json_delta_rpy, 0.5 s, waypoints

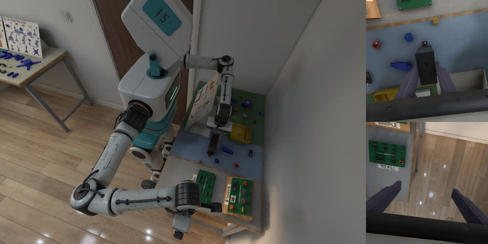R 358 -483 263, 0 0 -100, 0 -100 0, 128. L 409 -24 117, 0 0 -100, -100 1 0, 41. Base. Camera 368 -598 971, -16 59 -79, 95 30 3

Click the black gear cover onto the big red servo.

{"right": {"position": {"x": 0.0, "y": 0.1, "z": 0.0}}, "left": {"position": {"x": 0.3, "y": -0.3, "z": -38.3}, "grip": 0.24}, "base": {"forward": 0.0, "left": 0.1, "turn_left": 0.0}}
